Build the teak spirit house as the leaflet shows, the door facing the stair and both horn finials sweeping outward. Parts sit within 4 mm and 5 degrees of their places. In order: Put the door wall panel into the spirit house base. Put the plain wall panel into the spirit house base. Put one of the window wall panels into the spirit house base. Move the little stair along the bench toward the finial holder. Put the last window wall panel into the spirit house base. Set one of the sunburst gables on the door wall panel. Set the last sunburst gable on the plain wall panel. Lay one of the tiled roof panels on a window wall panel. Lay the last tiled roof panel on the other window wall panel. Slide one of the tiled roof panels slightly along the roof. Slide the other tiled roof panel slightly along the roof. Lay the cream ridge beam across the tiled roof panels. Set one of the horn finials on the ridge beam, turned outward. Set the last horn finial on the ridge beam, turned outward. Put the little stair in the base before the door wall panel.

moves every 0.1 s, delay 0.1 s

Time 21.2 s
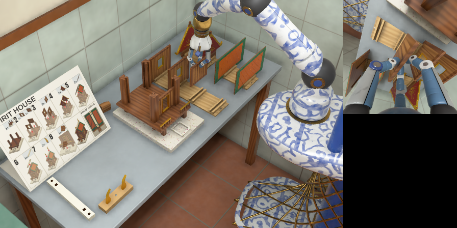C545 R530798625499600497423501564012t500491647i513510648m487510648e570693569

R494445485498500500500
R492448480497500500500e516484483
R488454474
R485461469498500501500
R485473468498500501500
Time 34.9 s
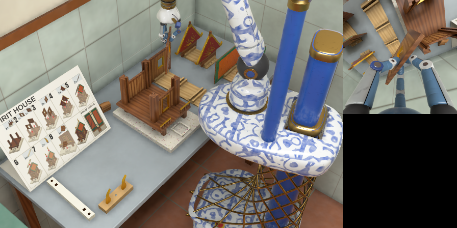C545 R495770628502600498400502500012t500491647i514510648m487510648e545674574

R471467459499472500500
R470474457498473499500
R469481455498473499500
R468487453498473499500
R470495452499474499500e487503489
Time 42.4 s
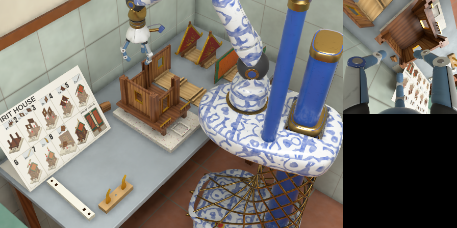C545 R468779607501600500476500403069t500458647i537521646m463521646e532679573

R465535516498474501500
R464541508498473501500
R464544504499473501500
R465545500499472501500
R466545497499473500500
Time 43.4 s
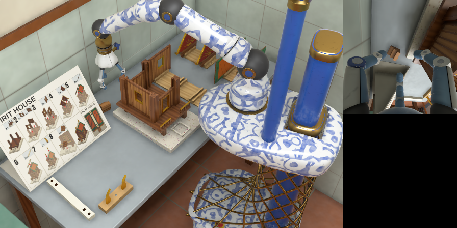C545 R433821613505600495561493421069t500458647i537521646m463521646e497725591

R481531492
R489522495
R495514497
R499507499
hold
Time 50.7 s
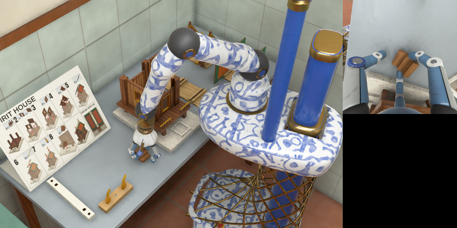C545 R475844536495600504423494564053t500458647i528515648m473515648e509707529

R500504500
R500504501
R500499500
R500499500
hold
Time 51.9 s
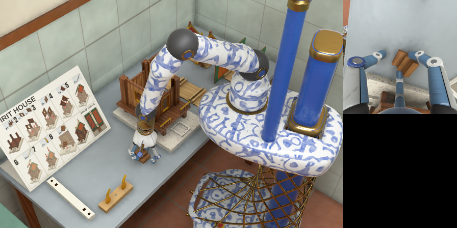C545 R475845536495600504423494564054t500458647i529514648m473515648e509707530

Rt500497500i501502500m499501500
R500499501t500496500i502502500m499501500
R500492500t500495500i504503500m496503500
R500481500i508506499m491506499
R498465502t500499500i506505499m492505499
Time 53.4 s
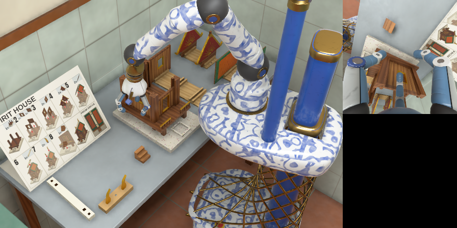C545 R466795561495600503423494564068t500458647i537521646m463521647e531681546

R498475554
R501480556e498498518
R504484557500500499500
R506489557
R508494558500500499500
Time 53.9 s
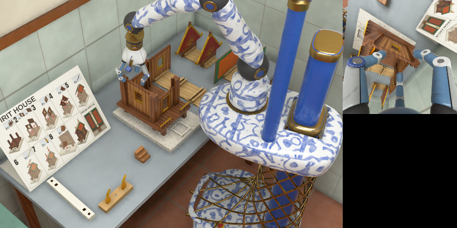C545 R466784589496600503423495564068t500458647i537521646m463521647e530680556

R510498558500500498500
R512501557
R514505557499500499500
R516508556
R517512555500500499500e485514526
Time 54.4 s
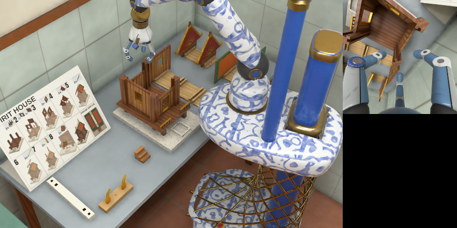C545 R472785619498600501423498564068t500458647i537521646m463521647e524684570

R517514554
R518517553500501499500
R520520552500501499500
R520524549500500499500
R519527544500500499500
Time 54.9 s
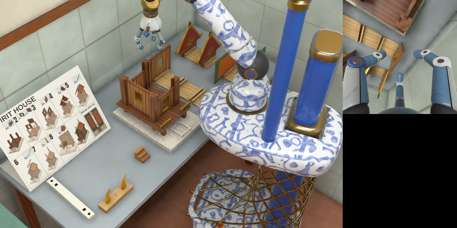C545 R482793647500600499423500564068t500458647i537521646m463521647e517693587

R515528535
R511527524
R506521513501500500500
R502514505
R500507500
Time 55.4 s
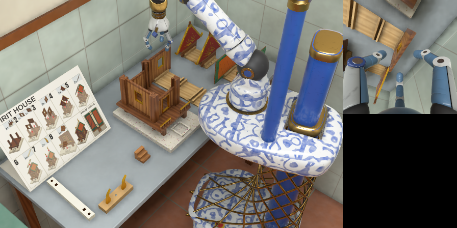C545 R487806660501600499423502564068t500458647i537521646m463521647e515701597

R500502499500500500500
hold
hold
R500506500t500503500i498499500m503499500
R500512500t500509500i493496500m507496500
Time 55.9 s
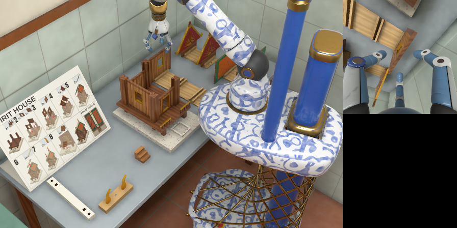C545 R487808660501600499423501564068t500458647i537521646m463521647e514702598

R500518501t500512500i490494500m511494500
R500521500t500511500i490494500m510494500e493512505
R500517500t500505500i496498500m505497500e494510503
R500511500t500503500i496498500m504498500e496506502
R500505500t500506498i493497498m507496497
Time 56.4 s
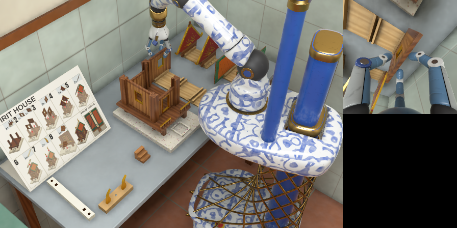C545 R487817661501600499423502564044t500471647i527515646m474515647e512707600

Rt500501500i498499500m502499500
Ri499500500
hold
Rt500508500i494497501m506497501
Rt500510500m506497501
Rt500511500i494496501m506496501
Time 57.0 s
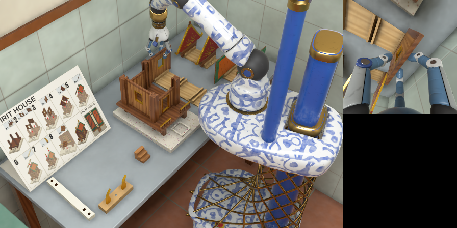C545 R487817660501600499423501564034t500476647i522513647m478513647e511707600

Rt500512498i493496500m507495499
Rt500513497i493496499m507496499
Rt500514496
Rt500514496i495496499m506496499
Rt500514495i493493498m508493497
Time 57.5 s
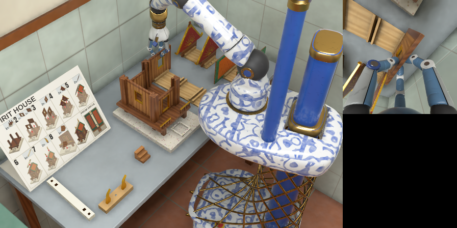C545 R487817660501600499423501564014t500490646i514510647m486510648e511707600

Rt500514494i494491498m508490496
Rt500515493i494488497m508487495
Ri493485495m508484493
Ri492483493m508483493
hold
R500499500
R500492500
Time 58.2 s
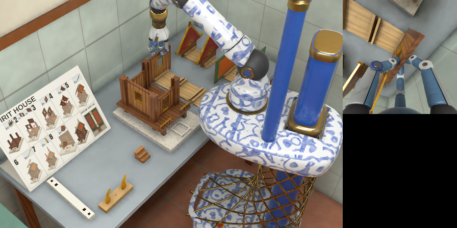C545 R487817660501600499423501564011t500491647i513509648m487509648e512707600

R500482499500498500500
R501466496499490500500
R503452492499482500500
R503445488499476500500
R504444484499472500500
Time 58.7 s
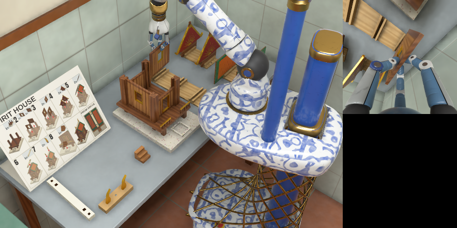C545 R488802658501600498413501550011t500491648i513509648m487509648e519696595

R503445482499470500500
R503446480499470499500
R503447476499471499500e523477479
R503448473498471499500
R502450469498470499500
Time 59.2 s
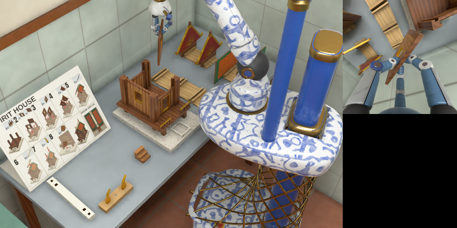C545 R489774648501600498400501500011t500491648i513509648m487509648e532682584

R502453466498470498500
R500459459499470498500
R499468453499471499500
R498482449499471499500
R497496448498472498500
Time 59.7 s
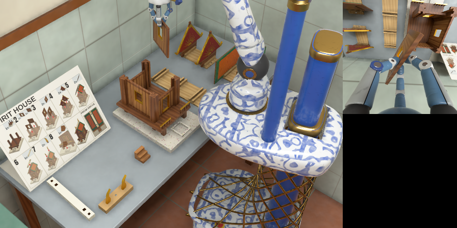C545 R490753628504600498414502449011t500491648i513509648m487509648e547673574

R496510456498476498500
R496518468499481499500
R498518483499488500500
R500513493499495500500
R500506499
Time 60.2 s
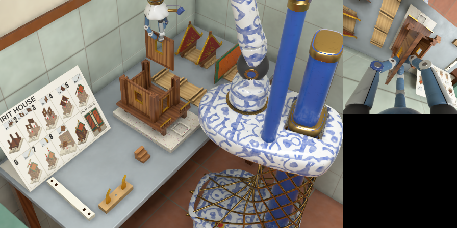C545 R489759611506600499436503423011t500491648i513509648m487509648e550672570

R500502500
R500500500500500500500
hold
hold
R499504500501500498500
R498509499502500497500
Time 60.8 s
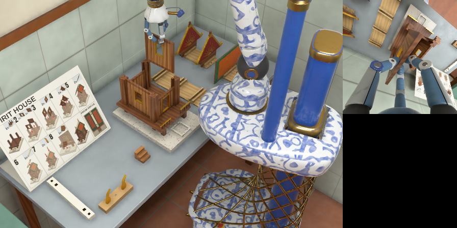C545 R489761611507600499436504423011t500491648i513509648m487509648e549672570

R498511499501500497500
R499508499
R499506501500501500500
R499505502
R500505501501500501500
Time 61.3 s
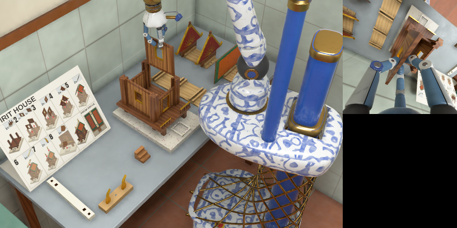C545 R488765611510600500436506424011t500491648i513509648m487509648e546673571

R501505499
R503507497502500502500
R504508496502500503500
R504505497502500503500
hold
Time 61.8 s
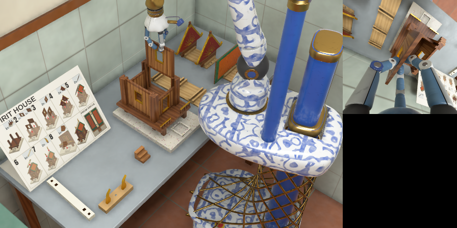C545 R489769610506600503436506424011t500491648i513509648m487509648e549673570

R500500500
hold
R500501500
R500506501
R500514501
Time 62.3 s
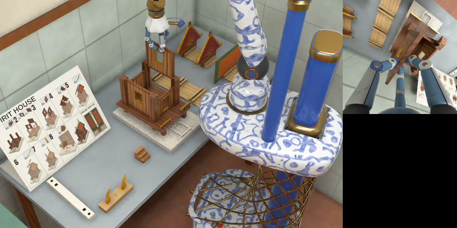C545 R489770610506600503436506424011t500491648i513509648m487509648e548673570

R501528501
R501540500
R501546500
R501546500
R502540500501500501500
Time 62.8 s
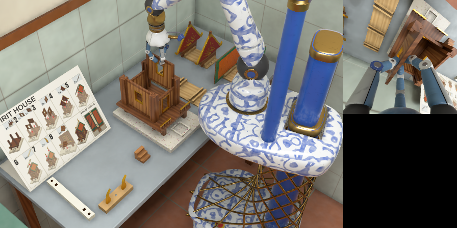C545 R489790610506600503436506424011t500491648i513509648m487509648e538676573

R502531501i498498498m501498498
R502521501
R501513501m501497498e490505500
R500505500t500512493i498493498m502493498
Rt500511494i498493498
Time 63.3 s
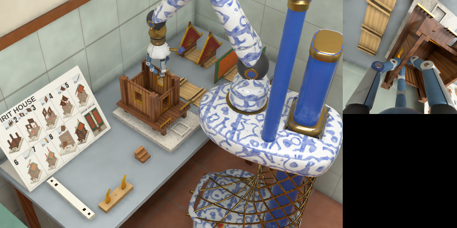C545 R490800610505600503435506424013t500494647i513513648m487513648e532680574

R500500500m502493498
hold
Rt500508496i498495499m502495499
Rt500503499i499498500m500498500
Rt500499500i501500500m499500500
Rt500499500i501501500m499501500
Rt500498500i502501500m498501500
Rt500498499i503501500m497501500
R500499500t500493499i506502499m494502499
R500492500t500485499i509502499m490502499
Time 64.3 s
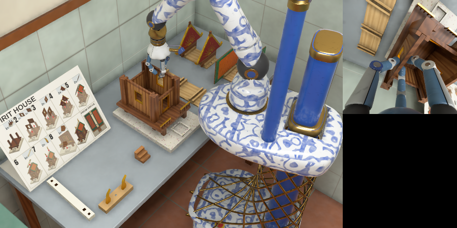C545 R490800610505600503436506424020t500490647i516515648m484515648e532680574

R501485501t500482500i511502499m488503499
R504482505500503500500t500487500i507500499m492501499
R508483511500507500500i503499499m497499500
R517487524500514500500i499498500m501497500
R526490537499521501500i499498500
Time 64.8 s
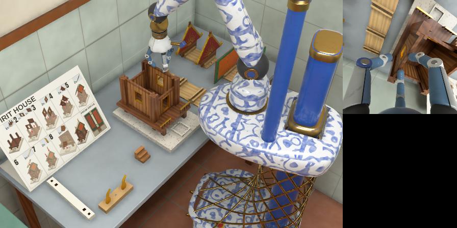C545 R493793615505600503428506431042t500472646i525515647m474516647e538677574

R531492545499525501500
R534493547500526501500
R534495547500526500500
R535496548500527500500
R535498548500527501500
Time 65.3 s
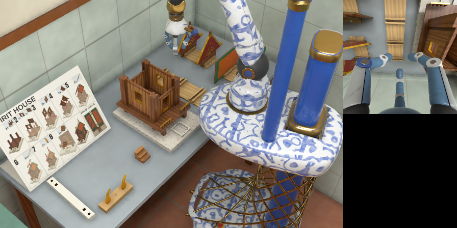C545 R510789639504600499404504471040t500472646i525514647m475514647e540678583

R535499548501527501500
R535500547501527501500e493511523
R535502547501526501500
R535504546501526501500
R535506547501527500500
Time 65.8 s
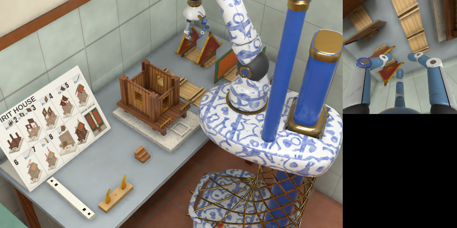C545 R528790663501600498402502519040t500472646i525514647m476514647e538684596

R535510546501527500500
R533513543502525501500
R531516538502523501500
R525518530502520501500
R516521519501513500500
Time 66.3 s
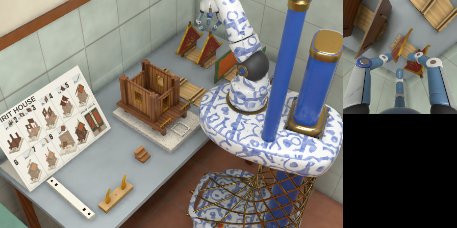C545 R544797684500600499419501559040t500472646i525514647m476514647e538695614

R508522510501507500500
R503519504
R501513501
R500507499
hold
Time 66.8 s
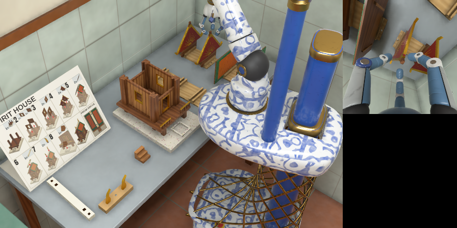C545 R546805687500600500423500564040t500472646i525514647m476514647e538700618

hold
hold
R498506500
R496512501e493509504
R496519501500501499500e492512506
R496522501e493513507
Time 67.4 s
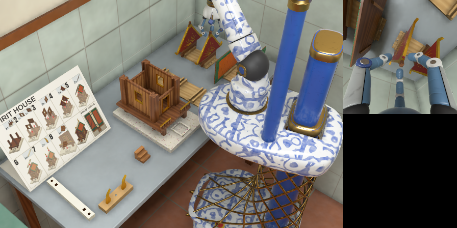C545 R545809687500600500423500564040t500472646i525514647m476514647e536703620

R498519500
R499512500
hold
R500501500
hold
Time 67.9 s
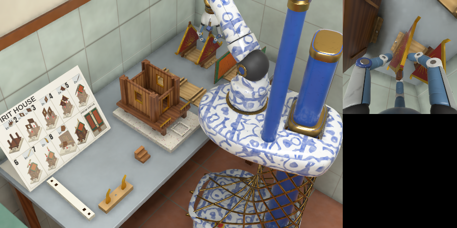C545 R545816687501600500423501564040t500472646i525514647m476514647e535706622

hold
Rt500508502i494497501m506497501
Rt500510501
Rt500511500i494496501m506497501
Rt500515497i492495500m507496500
Rt500515496i492495499m508495499
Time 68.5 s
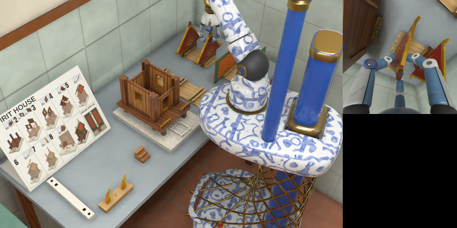C545 R545816687501600500423501564022t500485647i518511648m482511648e535706622

Rt500515495
Rt500516493i493496497m507495498
Rt500516492i491492495m509492496
Rt500516492i490489494m509489495
Ri491485493m509485493
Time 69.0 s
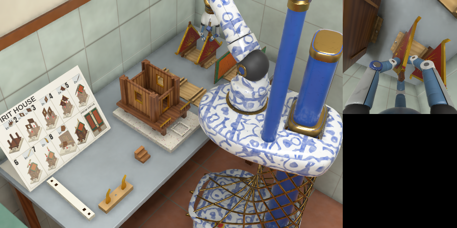C545 R545816687501600500423501564012t500493646i514512648m486512648e535706622

Ri492483493m508483493
hold
R500499500
R500492500
R500483499
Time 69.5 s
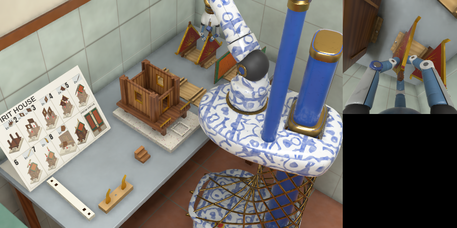C545 R545815687501600500423501564012t500492646i513510648m486510648e535705621

R497473495
R494467489
R489461480499499500500
R485458472498499501500
R483458466
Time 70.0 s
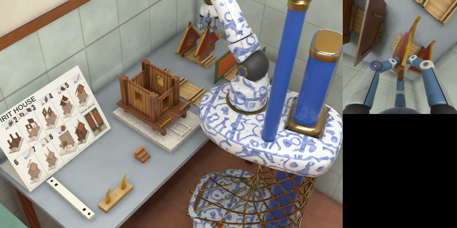C545 R540797679500600500423500564012t500492646i513510648m486510648e536693610

R482460464498500501500
R480462462497500501500
R480464460
R479466458498500501500
R479469456497499501500e517480462
